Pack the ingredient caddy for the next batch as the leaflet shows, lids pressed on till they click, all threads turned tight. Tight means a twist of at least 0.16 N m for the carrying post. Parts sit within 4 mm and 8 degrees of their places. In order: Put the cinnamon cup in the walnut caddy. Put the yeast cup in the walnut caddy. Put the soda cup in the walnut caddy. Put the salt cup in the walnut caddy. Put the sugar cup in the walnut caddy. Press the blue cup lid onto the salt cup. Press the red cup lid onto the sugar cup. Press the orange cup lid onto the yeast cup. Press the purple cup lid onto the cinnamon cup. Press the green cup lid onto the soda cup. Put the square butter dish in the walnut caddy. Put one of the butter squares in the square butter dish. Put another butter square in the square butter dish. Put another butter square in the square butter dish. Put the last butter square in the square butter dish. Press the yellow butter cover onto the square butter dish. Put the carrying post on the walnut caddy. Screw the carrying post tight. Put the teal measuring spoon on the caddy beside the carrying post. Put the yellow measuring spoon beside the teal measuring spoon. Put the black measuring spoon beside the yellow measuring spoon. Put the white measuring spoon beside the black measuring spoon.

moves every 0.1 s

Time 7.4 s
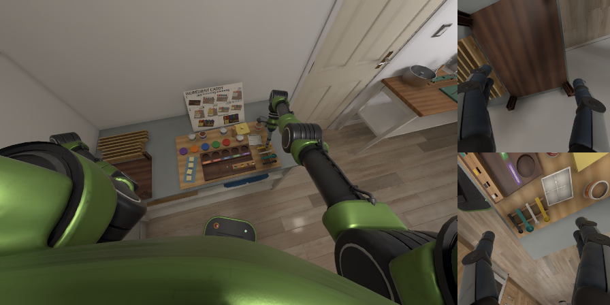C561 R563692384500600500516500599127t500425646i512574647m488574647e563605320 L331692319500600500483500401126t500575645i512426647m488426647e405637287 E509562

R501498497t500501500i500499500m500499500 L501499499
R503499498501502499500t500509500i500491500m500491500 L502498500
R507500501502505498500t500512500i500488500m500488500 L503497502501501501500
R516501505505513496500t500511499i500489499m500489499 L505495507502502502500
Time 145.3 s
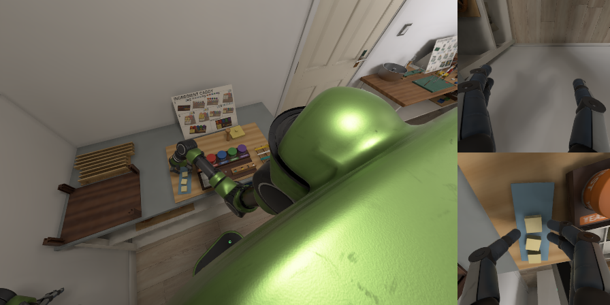C555 R437702356500600500598500518042t500470645i512529647m488529646e516654299 L344697206486599502525505403126t500575645i512426647m488426647e431654207 E455555

R501506500
R501512500
R501518500
R501518500
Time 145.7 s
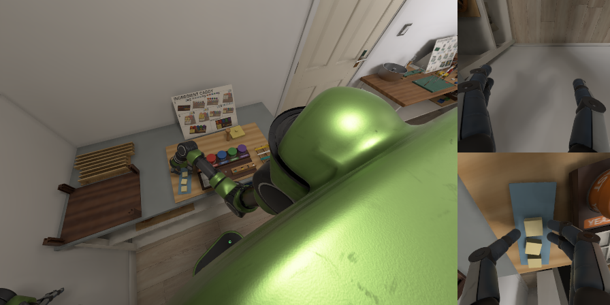C555 R437706356500600500598500518042t500470645i512529647m488529646e516654299 L344697206486599502525505403126t500575645i512426647m488426647e431654207 E455555

R502513500
hold
hold
R501500499
hold
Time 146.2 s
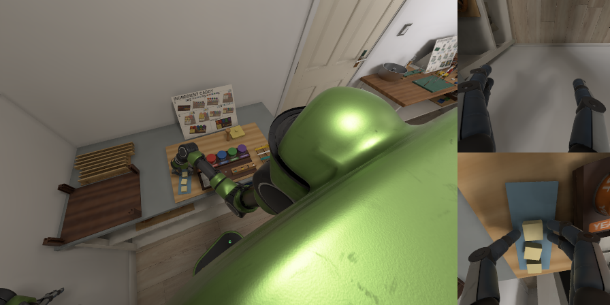C555 R437708356500600500598500518042t500470645i512529647m488529646e516654299 L344697206486599502525505403126t500575645i512426647m488426647e431654207 E455555

hold
Rt500504500i500495500m500496500
R501500500
Rt500504500i500495500m500496500
Rt500504500i500495500m500496500
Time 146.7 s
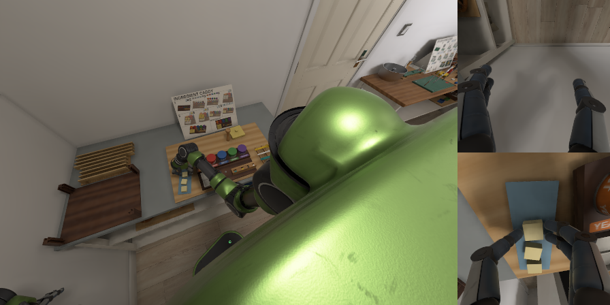C555 R437708356500600500598500518034t500474645i512525647m488525646e517654299 L344697206486599502525505403126t500575645i512426647m488426647e431654207 E455555

Rt500504500i500495500m500496500
Rt500504500i500495500m500496500
Rt500499500i500500499m500496500
Rt500503499i500498499m500499500
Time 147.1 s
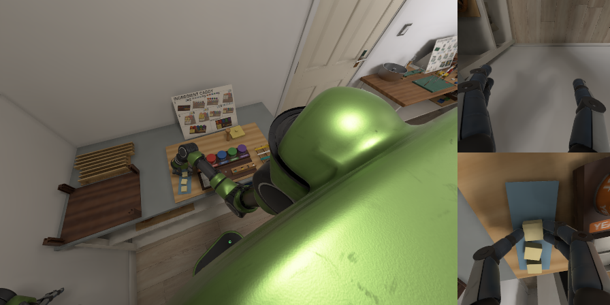C555 R437708356500600500598500518030t500476646i512522647m488522647e516654299 L344697206486599502525505403126t500575645i512426647m488426647e431654207 E455555

R501495500i500497499
R502488500t500504499
R511480499500498500500m500498499
R526475497500495500500
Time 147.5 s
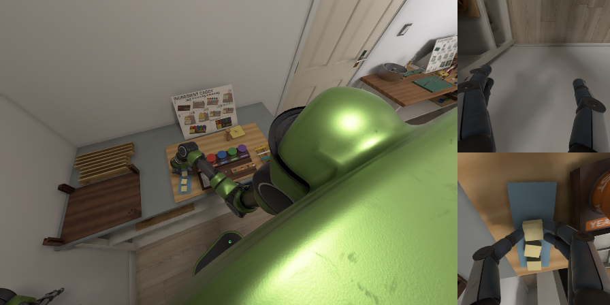C555 R438706356500600500598500518029t500476645i512522647m488523647e517654298 L344697206486599502525505403126t500575645i512426647m488426647e432654207 E455555

R544475495500492500500
R558481493500490500500
R565487492500490500500
R565492492499490500500
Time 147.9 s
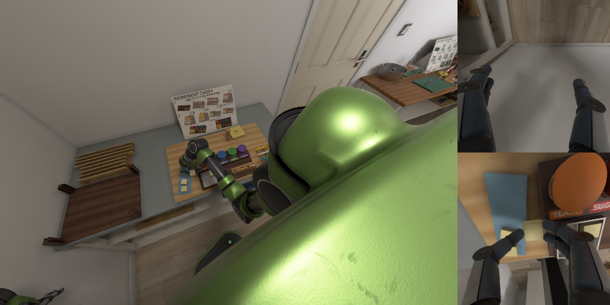C555 R454699355500600501596500527029t500476645i512522646m488522646e525656293 L344697206486599502525505403126t500575645i512426647m488426647e431654207 E455555

R555497493499491500500
R539503495
R523506497500496499500
hold
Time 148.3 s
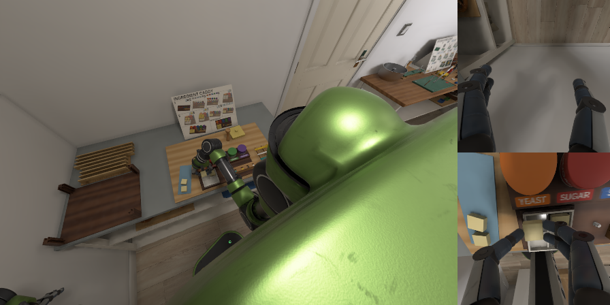C555 R468699353499600500594501535029t500476645i512522646m488522646e531657287 L344697206486599502525505403126t500575645i512426647m488426647e431654207 E455555

hold
hold
hold
R502503500501501500500
R502506500502501500500
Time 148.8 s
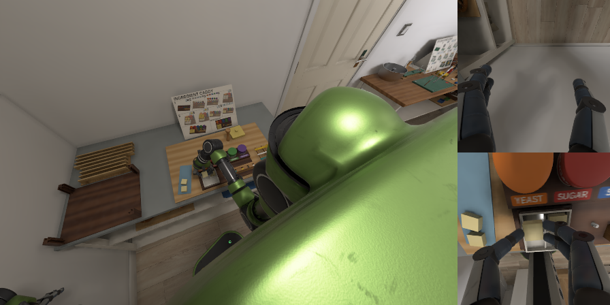C555 R469700353500600500593500536029t500476645i512522646m488522646e531657286 L344697206486599502525505403126t500575645i512426647m488426647e431654207 E455555

R502508500
R502509500502501500500
hold
hold
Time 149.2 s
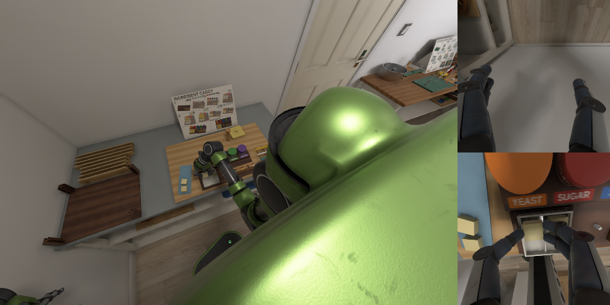C555 R469703353500600502594499534029t500476645i512522646m488522646e532657285 L344697206486599502525505403126t500575645i512426647m488426647e431654207 E455555

R501501500
hold
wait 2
Rt500502500i500499500m500499500
R501500500t500500501i500499500m500499500
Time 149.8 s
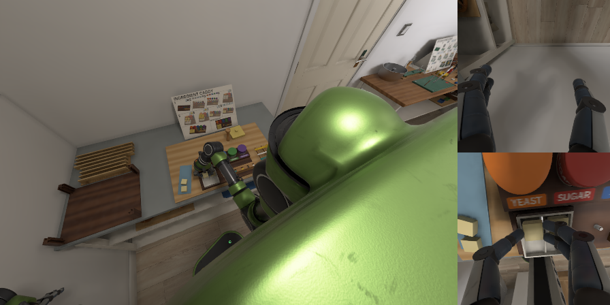C555 R469703353500600503594499534029t500476645i512522647m488522646e532657285 L344697206486599502525505403126t500575645i512426647m488426647e431654207 E455555

R501499500t500498500i500501500m500502500
R501496500t500497500i500503500m500503500
R500491499t500496499i500505500m500505500
R497486498500502500500t500494500i500508500m500507500
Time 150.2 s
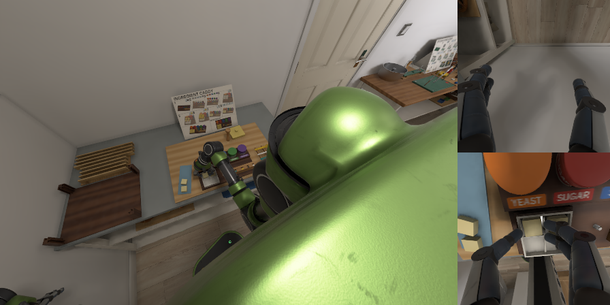C555 R469702353500600503594499534035t500473646i512525647m488525646e532657285 L344697206486599502525505403126t500575645i512426647m488426647e431654207 E455555

R485486495500506500500
R470489491499512500500
R452495486499518501500
R439500482499523501500
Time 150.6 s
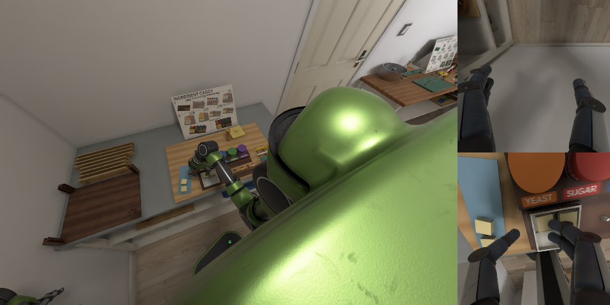C555 R461699351501600502597499524046t500468646i512531647m488531646e530657286 L344697206486599502525505403126t500575645i512426647m488426647e431654207 E455555

R434503480499524501500
R438504481499522501500
R453507486499517501500
R471508491500511502500
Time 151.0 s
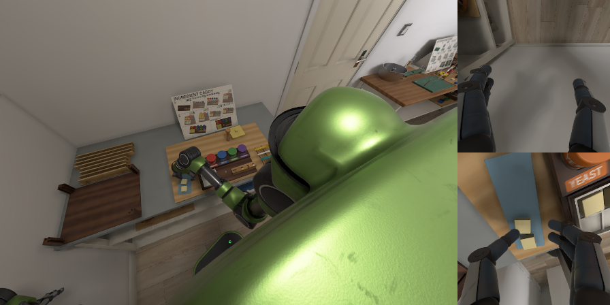C555 R442700345501600500600499500046t500468646i512531647m488531646e524656289 L344697206486599502525505403126t500575645i512426647m488426647e431654207 E455555

R486507496500506502500
hold
hold
R501500499
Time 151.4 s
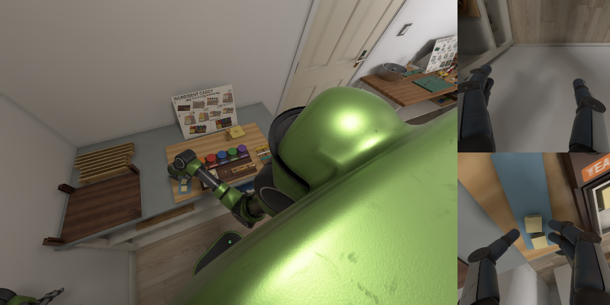C555 R438702344500600500600500494046t500468646i512531647m488531646e523656290 L344697206486599502525505403126t500575645i512426647m488426647e431654207 E455555

R501500499500500500500
hold
R501496500
R502490500500499500500
R511486503500495501500
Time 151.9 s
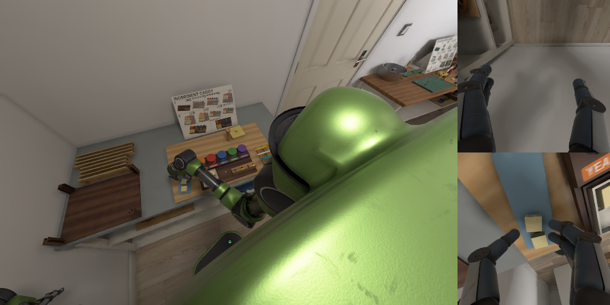C555 R438701344500600500600500495046t500468646i512531647m488531646e523656290 L344697206486599502525505403126t500575645i512426647m488426647e431654207 E455555

R525486507500490503500
R542489512500484505500
R556493516499479506500
R562497517499477507500
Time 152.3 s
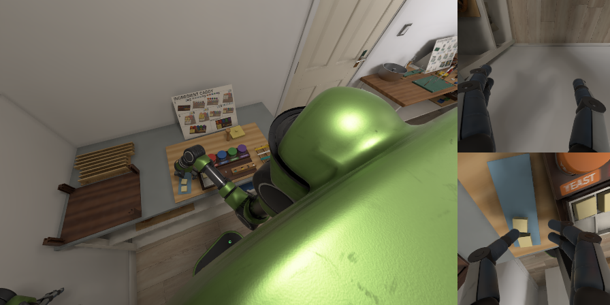C555 R448697347496600500599504509046t500468646i512531647m488531646e528657288 L344697206486599502525505403126t500575645i512426647m488426647e432654207 E455555

R562499518498476507500
R552502515499480506500
R536506511499485504500
R521507505499491502500
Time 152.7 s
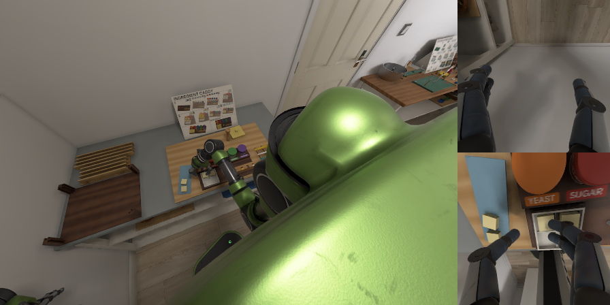C555 R465698352489599497594512532046t500468646i512531647m488531646e531657286 L344697206486599502525505403126t500575645i512426647m488426647e431654207 E455555

R510505502
hold
hold
hold
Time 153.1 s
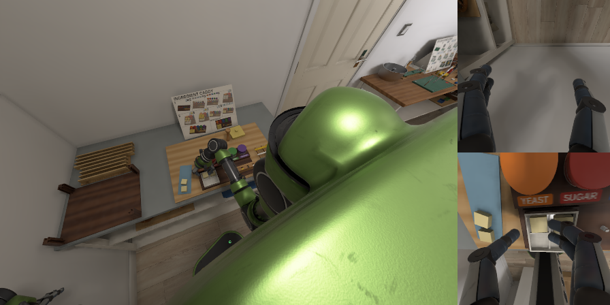C555 R468699353488599496593513535046t500468646i512531647m488531646e532657286 L344697206486599502525505403126t500575645i512426647m488426647e431654207 E455555

R501505500
R501509500
R501511500
R501509499
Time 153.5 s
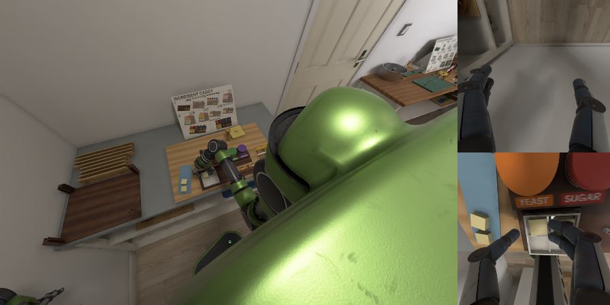C555 R468702353488599496593512535046t500468646i512531647m488531646e532657286 L344697206486599502525505403126t500575645i512426647m488426647e431654207 E455555

R500505499
hold
R500501499
R500501499
